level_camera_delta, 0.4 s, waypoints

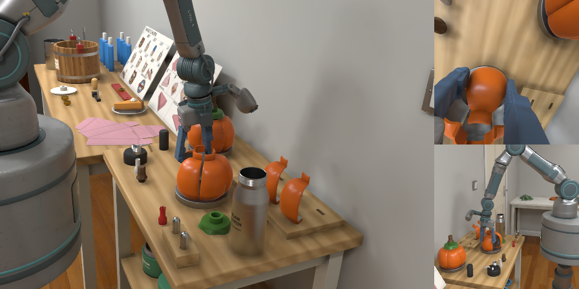R -7 525 1152, 14 99 6, 90 -15 41, 67. Base. Camera 622, 2 40 92, 100 -5 0

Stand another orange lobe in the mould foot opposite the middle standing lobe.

R500502500500500500515 B500500500
